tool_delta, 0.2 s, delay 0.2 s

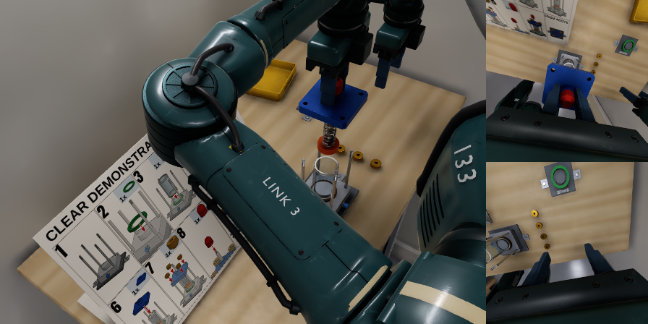R 261 611 750, -1 100 0, 57 0 82, 66. L 113 490 559, 0 100 0, 55 0 83, 27. Base. Camera 794, -5 76 65, 100 6 0

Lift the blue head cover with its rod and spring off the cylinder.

R504430501500500500500 L495408499500500500473
